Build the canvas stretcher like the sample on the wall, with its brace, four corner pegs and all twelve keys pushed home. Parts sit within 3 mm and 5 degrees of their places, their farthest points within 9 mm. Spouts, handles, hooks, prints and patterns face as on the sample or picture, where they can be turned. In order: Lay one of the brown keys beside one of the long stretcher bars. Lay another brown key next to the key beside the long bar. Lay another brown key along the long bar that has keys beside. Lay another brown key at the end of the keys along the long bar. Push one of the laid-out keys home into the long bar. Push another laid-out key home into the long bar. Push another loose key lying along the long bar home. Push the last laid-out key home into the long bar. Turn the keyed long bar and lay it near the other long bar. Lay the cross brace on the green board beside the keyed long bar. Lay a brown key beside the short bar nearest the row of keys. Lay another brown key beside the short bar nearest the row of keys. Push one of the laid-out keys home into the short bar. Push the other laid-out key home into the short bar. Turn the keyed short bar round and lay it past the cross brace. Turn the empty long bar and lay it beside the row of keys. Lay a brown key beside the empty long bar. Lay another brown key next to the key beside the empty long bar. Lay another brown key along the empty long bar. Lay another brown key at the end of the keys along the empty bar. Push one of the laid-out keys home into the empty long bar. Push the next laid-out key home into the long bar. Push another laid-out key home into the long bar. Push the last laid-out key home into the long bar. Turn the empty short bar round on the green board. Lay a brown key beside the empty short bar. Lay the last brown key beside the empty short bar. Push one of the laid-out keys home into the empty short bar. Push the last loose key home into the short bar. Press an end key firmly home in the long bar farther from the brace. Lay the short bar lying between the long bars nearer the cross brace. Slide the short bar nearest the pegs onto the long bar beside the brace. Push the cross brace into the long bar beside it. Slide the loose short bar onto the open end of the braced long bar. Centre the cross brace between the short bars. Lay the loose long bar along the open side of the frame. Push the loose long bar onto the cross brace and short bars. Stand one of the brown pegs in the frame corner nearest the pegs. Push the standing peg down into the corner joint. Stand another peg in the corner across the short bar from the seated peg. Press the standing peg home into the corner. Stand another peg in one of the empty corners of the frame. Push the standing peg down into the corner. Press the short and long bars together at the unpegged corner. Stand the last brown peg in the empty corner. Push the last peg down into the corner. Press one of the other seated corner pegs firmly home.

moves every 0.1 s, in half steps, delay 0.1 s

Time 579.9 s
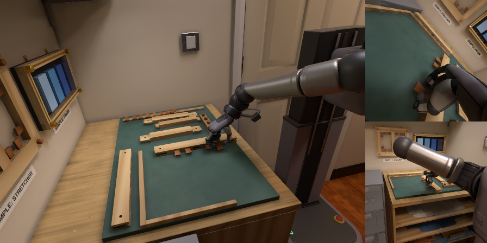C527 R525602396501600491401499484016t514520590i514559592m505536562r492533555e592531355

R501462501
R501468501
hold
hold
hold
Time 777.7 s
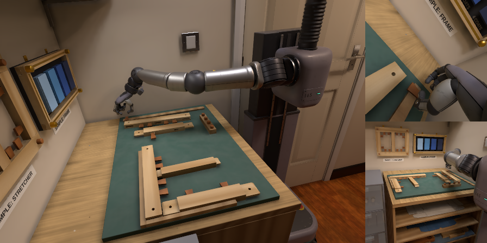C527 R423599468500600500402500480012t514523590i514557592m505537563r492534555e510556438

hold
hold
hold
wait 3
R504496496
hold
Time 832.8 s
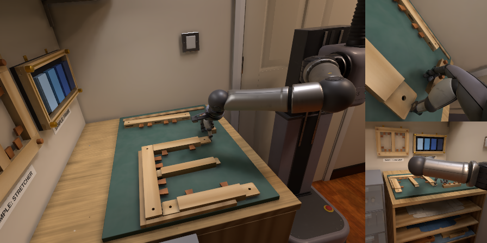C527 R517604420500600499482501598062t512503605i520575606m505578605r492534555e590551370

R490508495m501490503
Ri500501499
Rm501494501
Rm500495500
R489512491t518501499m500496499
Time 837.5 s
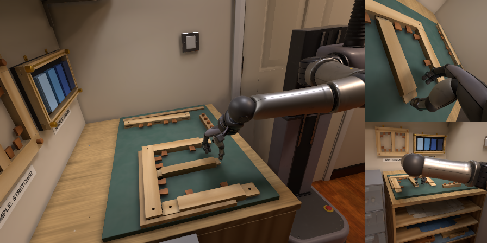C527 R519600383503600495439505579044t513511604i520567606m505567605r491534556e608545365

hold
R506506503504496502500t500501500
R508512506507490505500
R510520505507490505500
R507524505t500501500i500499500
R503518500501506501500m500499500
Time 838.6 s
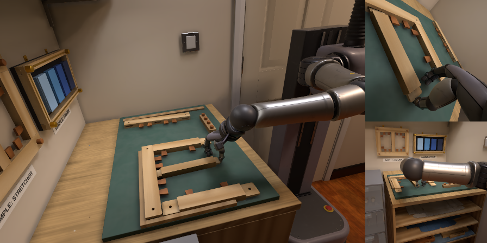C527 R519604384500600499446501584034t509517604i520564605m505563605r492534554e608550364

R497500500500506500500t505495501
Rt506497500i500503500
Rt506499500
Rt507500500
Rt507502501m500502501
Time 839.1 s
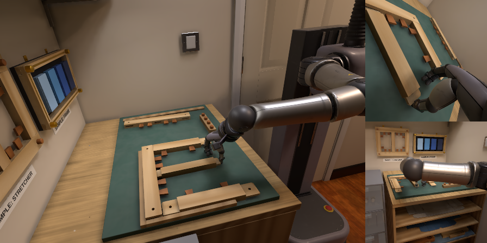C527 R519604384500600500449500586042t510510604i520565605m505565605r492534556e607551365

Rt507503501
Rt507504501i500501501
R499506501496500498500t503508499i500497500m500498500r500500499
R499514501490500495500t503516497i499492499m500493498r500500498
R499524501489500494500t503525494i499487498m500489497r500500497e489498502
R500532500489502494500t503498500i500500501m500503500r500500501e486506502
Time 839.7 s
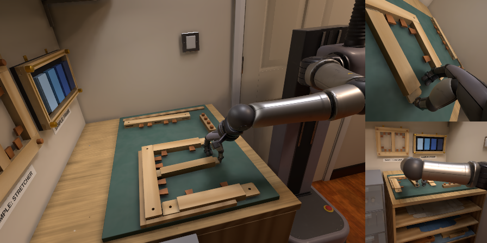C527 R518604384501600497448503586027t508521603i520564605m505559603r492534554e606549365

R499536496492510494500t506491502i500502501m500507502
R495538491493522493500t507487502i499503501
R492538491495536491500t507492501i499504501m500505501
R488538489493544493500t508496501m500505502
R488536489495548494500t510499501i499505502m500506502
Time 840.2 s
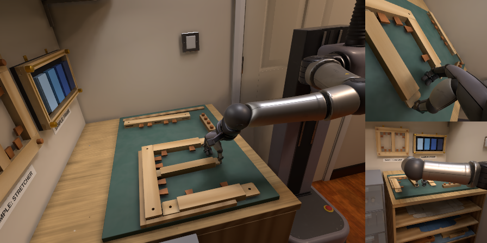C527 R518604384500600495461505592044t507506604i521563604m505564604r492534556e602551366

R486536488495548494500t512503500i498506502
R484536488495548494500t513504501i498508502m500507503
R482536489493548495500t517505501i498509502
R482538489493540495500t519506501i499509502m500505503
R485538492493528495500t521506501i499509502
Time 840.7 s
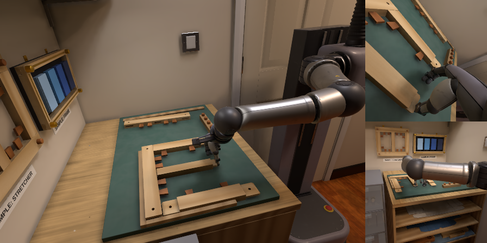C527 R516604383498600496490504599046t503509604i519566605m506568604r492534556e594553368

R488534492492512494500t513501501i500503500m500501501
R490528492492496494500t515501501m499500501
R495522494495486494500t517501501i500501500e513502496
R499514493497478497500t520501501m499500502e523500490
R502508493501476499500t521501501i501501501e529504490
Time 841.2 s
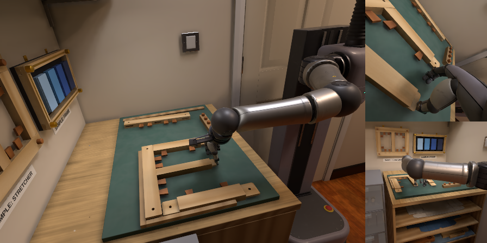C527 R517604383500600497488503599045t504511604i519568605m505568604r492534556e594553368

R503502494508474500500t520502500m499500502e532508490
R503500494510478502500t519502500i502500501
Rt518501499i501499500m500499501
Ri500499500
hold
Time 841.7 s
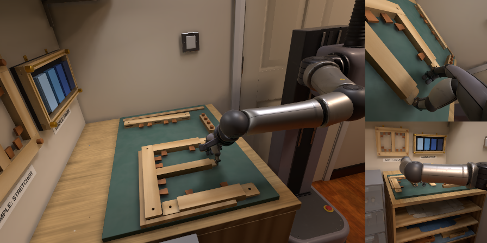C527 R518603383499600502473497596043t514512604i520568606m505568606r492534556e601555366

Rt514500500m500500499
Rt513500500i500499500
R494500497500500500500t513499500
R496500498500494500500
R496500498501490501500t506500500m500499500
R497500500500488503500t500507499i499496499m500496499r500500499
R497502503499492501500t499515498i499492499m500493499r500500498
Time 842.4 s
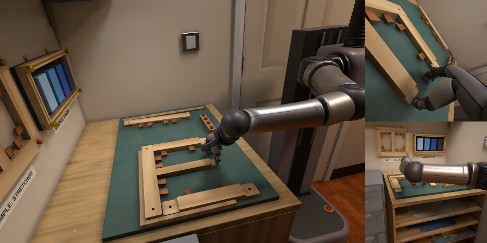C527 R518603383499600503469497595042t514512604i520567606m505567605r492534556e602554366

R498506504493496498500t501522495i499489498m500489497r500500497
R500510506486500494500t500497501i500502501m500502501r500500501
R498514507485500495500t501489502i501506501
R498520504486500494500t502484502i501508501
R498528504490500495500t502489500i501510501m500505501
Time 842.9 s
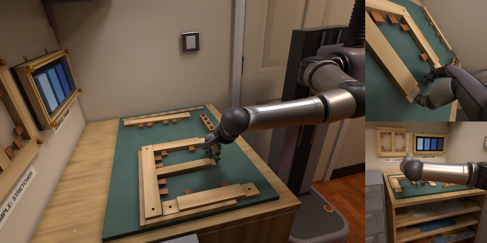C527 R518604383500600497466503594029t511518604i519558604m505561604r492534555e602552366

R499534501493502495500i501512502m500506502
R497536500494512497500i501513502m500508502
R493534498496522496500i502516502m500510503
R492534497496530496500t502500500i502518502m501511503
R489534497496534496500i502520502m500512503
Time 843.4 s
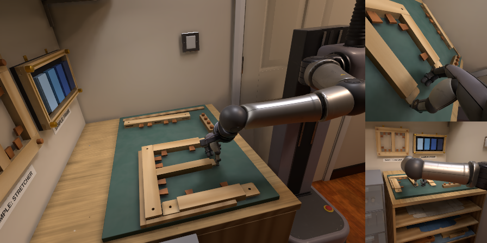C527 R517604383500600494470506595039t511508604i519558603m505561603r492534556e600551366

R486534496496536496500t505502501i502522502m500513504
R483534496496536496500i502524502m500513504
R482536498494536497500t510502501i502526501m500513504
R480536499494534497500t514502501i502527500m500512504
R482538500494526497500t517501501i502527499e467516514
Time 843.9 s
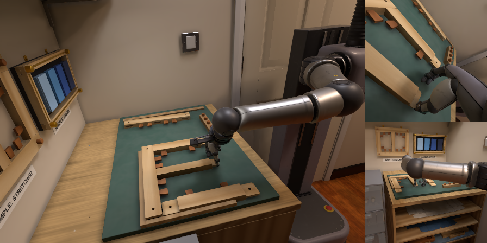C527 R517604382499600495493505600042t501510603i520561605m506568604r492534556e592553369

R483536502t521501502i501527499e481516509
R486532502494500497500t525501501i501524498
R490526504494486497500t520501502i500510500m499502502
R493518504496474498500t515506501i500497500m499498501r500500499
R499510501499470499500t513521498i499479500m500491500r500500498
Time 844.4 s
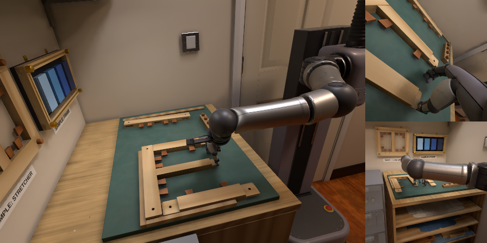C527 R517604382499600497496503600052t501511603i520580605m505570604r492534556e592554369

R501504499506468500500t513538489i499471497m500485496r500500497
R503500494511468501500t513544480i499466493m500480493
R503500494510476502500t508482503i501498500m500506502r500500502
Rt507463508i501513502
Rt508456508i501516503
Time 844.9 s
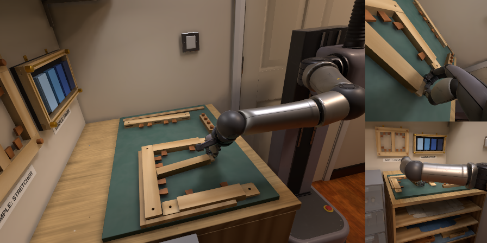C527 R517604383500600502476498597000t509542596i519553603m505554602r492534553e599554366

Rt510470500i500506500
Rt510481499i500501500
Rt510491499
Rt506503501i500496500m500496499
Rt504533499i499486498m500486496r500500498
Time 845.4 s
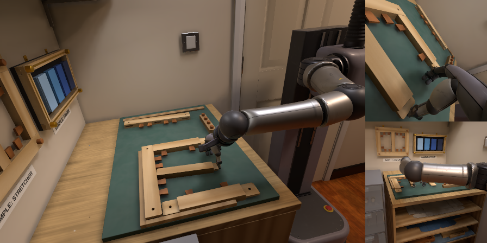C527 R517604383499600503473497596060t511495603i520567605m505567606r492534556e600554366

Rt505553490i498478495m500478492
Rt507556482i498478493m500480491r500500497
Rt503492501i501513502m500513504r500500501
Rt504470506i502521504m500520507r500500502
Rt505464505i501521503
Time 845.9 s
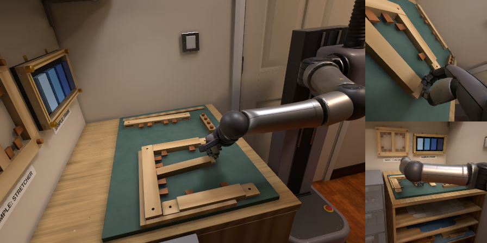C527 R517604383499600503473497596012t509531601i519555604m506555603r492534554e600554366

Rt507474501i500507501
R500500497t507482499i500501500m500502500
Rt507491499
Rt507497500i500499500
Rt507502501
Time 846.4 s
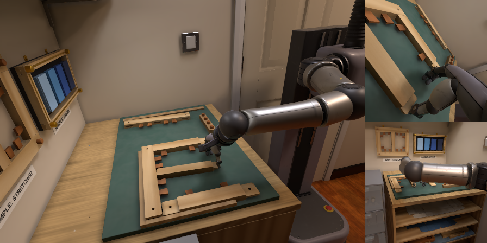C527 R517604383499600503473497596056t511499603i520567605m505567605r492534555e600554366

R499498501t507505501
R497498506t507508501
R495498510t507509500
R495500512t508511500
R494500514t508511500
R494500514t508511500
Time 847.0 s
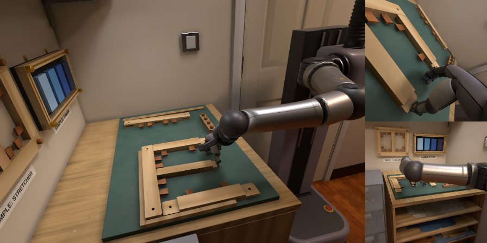C527 R517604384499600503473497596049t511505604i520567606m505567605r492534555e600554366

R494500514t508511500
Rt508510500
Rt508509500
hold
Rt508508500
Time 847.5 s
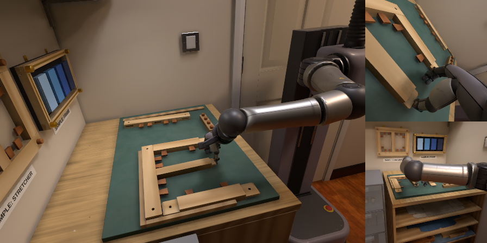C527 R517603385499600502472498596043t512511604i520567606m505567605r492534555e600553366

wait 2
R496500501t509507499
R496500496t509507499
R496500493
R496500490
hold
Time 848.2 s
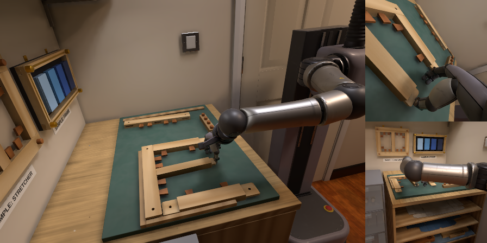C527 R517604385499600502473497596040t512514604i520567606m505567605r492534555e600553366

R495500494t510503500
Rt511501500
Rt511500501
Rt511498501
hold
R497500497t512497500
R505500490t512496500
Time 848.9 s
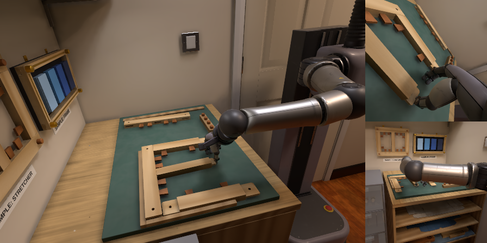C527 R517603384499600503473497596039t511516605i520567606m505567605r492534555e600553366

R511500482t513496500
R507500469t512496500
R498500459
R479500462
R468500470t509497500
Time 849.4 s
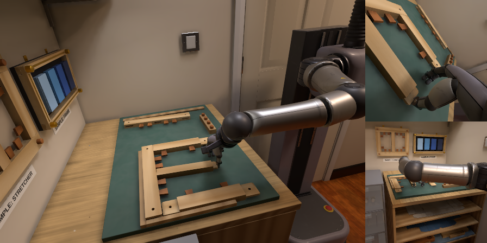C527 R518603379499600503473497596043t512512605i520567606m505567605r492534555e600554366

R469500477
R476500479t515500500
R484500479t518501500
R491500481t520503500
Rt521504500
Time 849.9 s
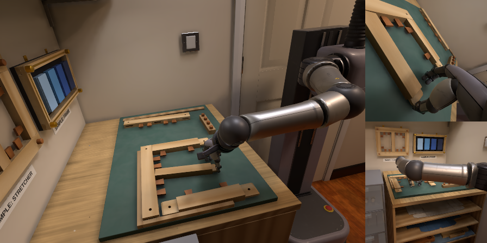C527 R516604374499600503472497596045t506509604i520567606m505567605r492534555e597554367

R493500493t522504499
Rt522503499
R492500497t521503499
Rt520503499
hold
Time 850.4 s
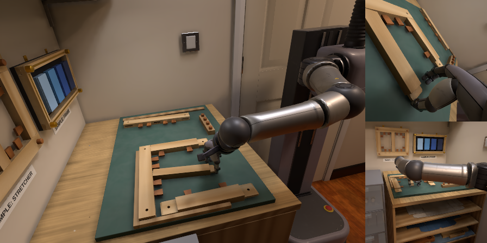C527 R516603374499600503472497596044t513511604i520567606m505567605r492534555e597554367

hold
Rt516504499
hold
Rt513504499
Rt511504499
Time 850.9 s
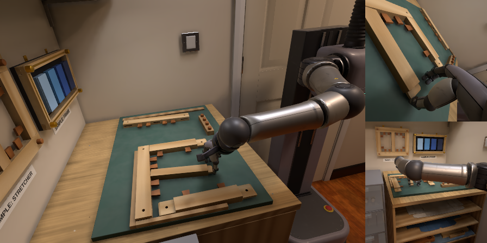C527 R515604373499600503472497596043t518511604i520567606m505567605r492534555e596554367

Rt510504499
Rt508504499
Rt507504500
Rt506504500
Rt504503500
Rt503503500
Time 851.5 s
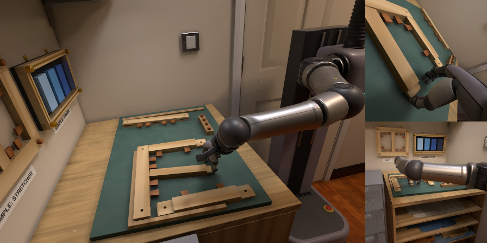C527 R515603373499600502473497596043t519512605i520567606m505567605r492534555e596554367

Rt502503500
R501500501t501503500
R511500503t501503500
R520500504t500503500
R525500504t498502500
R525492504t496501500
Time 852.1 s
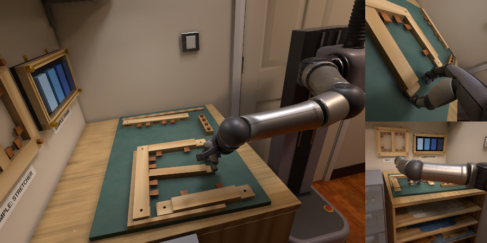C527 R516603373499600502473497596040t519514605i520567606m505567605r492534555e598553366

R518474502t495500500e516498494
R510456502t496499500e509494498
R504446502t497498500
R501450501t498497500
R501466501t499498500
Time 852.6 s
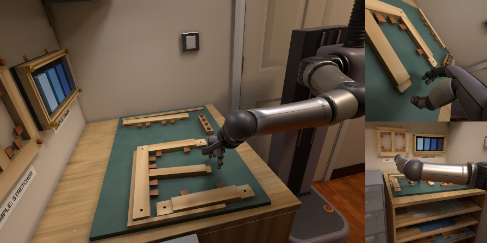C527 R519598374499600503473497596041t514514605i520567606m505567605r492534555e601552366

hold
hold
hold
hold
B501498500
B506491500
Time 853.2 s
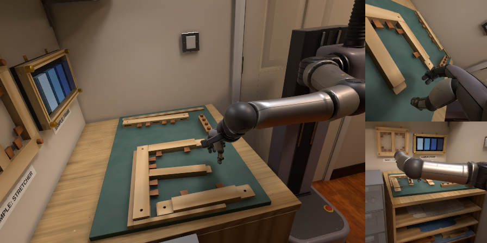C527 R519594374499600503473497596042t513512605i520567606m505567605r492534555e601550366

B510482500
B511481500
B507489500
hold
hold
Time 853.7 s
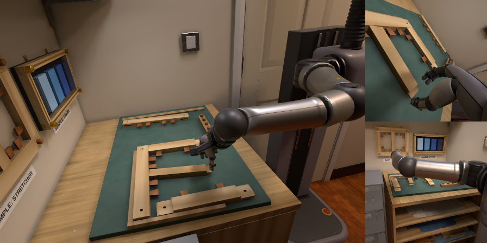C527 R511595368500600503473497596042t513512605i520567606m505567605r492534555e595550361

hold
hold
hold
hold
R504496502
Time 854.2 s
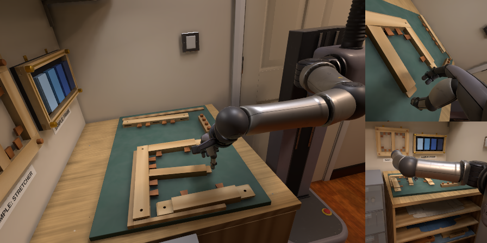C527 R513595368499600503473497596042t513512605i520567606m505567605r492534555e595550361

hold
hold
hold
R513498491500492500500t500492500i500507500m500507500
R525498480499482499500t500488500i500511500m500512500
R542500462497468500500m500510500
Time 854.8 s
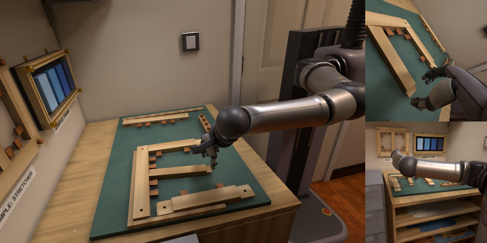C527 R514594368499600503471497596050t513508605i520571606m505570605r492534555e597550360

R554500449496460498500
R562500441496454498500
R564500440497452497500
R558500445497452497500e578494500
R549504453497456497500
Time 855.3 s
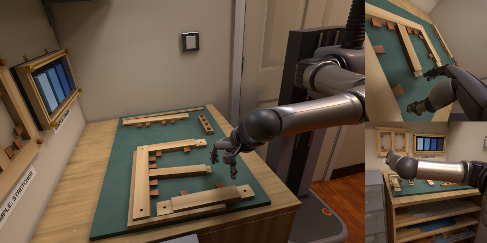C527 R523595358500600500448500585065t513500605i520578606m505578605r492534555e610548359

R537514466497470500500
R525522477
R515520487
hold
hold
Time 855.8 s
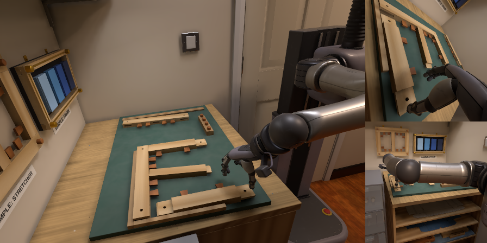C527 R530598351501600499432501573065t513500605i520578606m505578605r492534555e619549359

hold
hold
R504498504500492500500t500497500i500503500m500503500
R507498507500484500500
R509498510500474500500
R511498512500468500500
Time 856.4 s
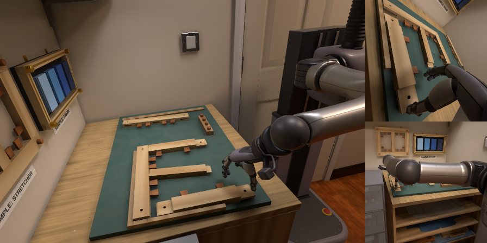C527 R531598351501600499429501571070t513498605i520580606m505580605r492534555e620549359

R509498510500468500500
R508498509500474500500
hold
hold
hold
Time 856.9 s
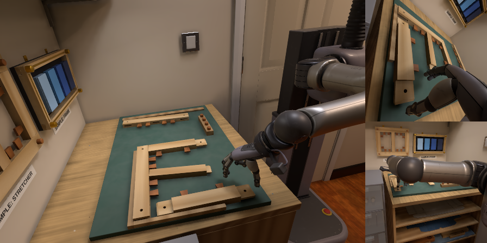C527 R533598352501600499417501556071t513497605i520581606m505581605r492534555e625545360

hold
hold
R503510500t500503500i500499500m500499500
R501522499501502501500t500510501i500496501m500495500r500500499
R501528499t500504501i500499500m500498500r501500500
R500526500t500500499i500499500m500499500r500500501
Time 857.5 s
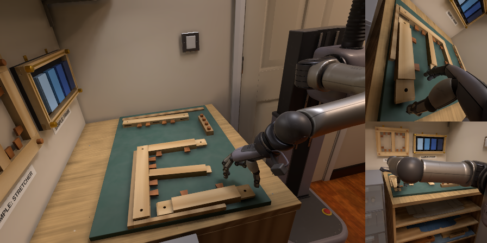C527 R533601352501600500417501556063t513503605i520579606m505578605r492534555e625547360

R499518501500506500500t500503500i500499500m500498500r499500500e492522497
R496508501500514500500t500498499i500499499m500498500r499500500
R493502501500520500500t500506500i500497500m500495499r500500499
R492498500501522501500t501520499i499490500m500489499r501500498
R492498500500524500500t502536494i499483500m500482497r501500497
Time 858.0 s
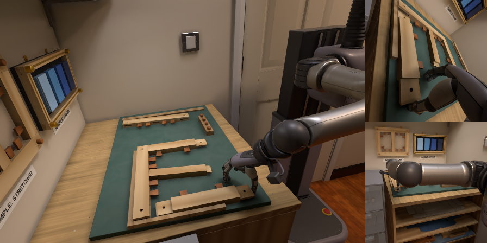C527 R532604352501600500421501561061t513503605i520577605m505576605r491534555e623550359

R492498500500526500500t503533492i499483499m500484497
R492498500499528501500t500484500i501505499m500507501r500500502
R486498499499528501500t504473502i501512500
R489500499500522500500t505469501i501511500
R496498501500512500500t504481498i500503500
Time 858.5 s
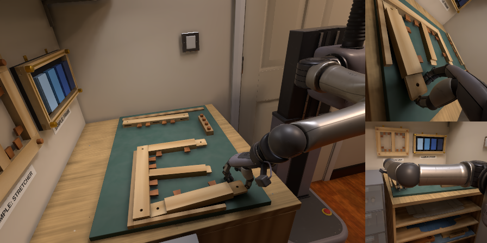C527 R530604352500600500434500575052t511507605i520572605m505571605r492534555e617552359

hold
Rt503497499
Rt501504501
Rt500508501
Rt499510501
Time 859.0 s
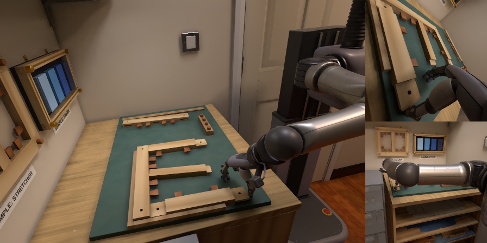C527 R529604352500600500437500578065t514496603i520573605m505573605r492534555e617552359

Rt500510501
Rt501508500
Rt502507500
Rt503506500
Rt503505501
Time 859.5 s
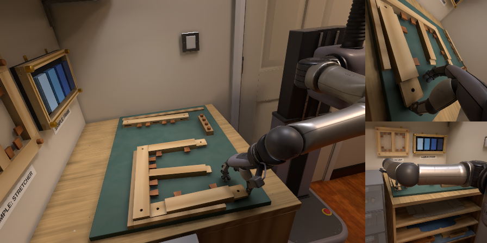C527 R530603352500600500437500577055t510505604i520573605m505573605r492534555e617552359

Rt504505501
R499502501499500499500
R499510501494500497500t505504501
R499518501492500494500
R499528501492502494500t506504500
R496534501495508494500t503504500i500499500m500499500
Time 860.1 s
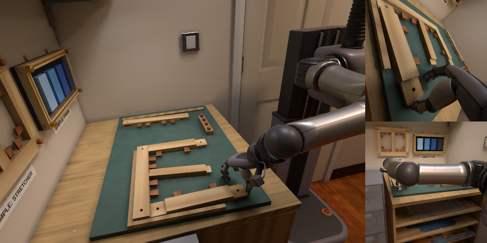C527 R530604352501600498436502577054t511506605i520573605m505573605r492534555e616551359

R493534498496520496500t503510499i500495500m500495500r500500499
R490534498497532494500t502501500i500499500m500499501r499500500
R489534494496540493500t505501501i499500501
R488532492496546493500t508501501m499500502r500500501
R486532494495548494500t512504501e443520503
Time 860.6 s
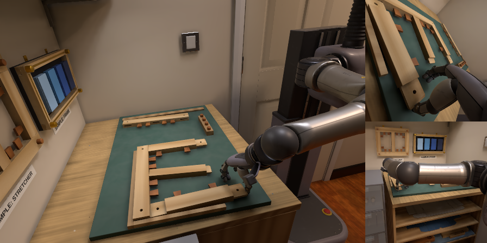C527 R529604352500600497446503584054t504504604i521570604m506572604r491534555e612552358

R486534494495548494500t516505501i498502501m498500502
R483534493493548493500t521507502i498502501m498500502
R481534493493542493500t526508503i497502501
R482534495493532493500t529509502m498499503
Rt531510502
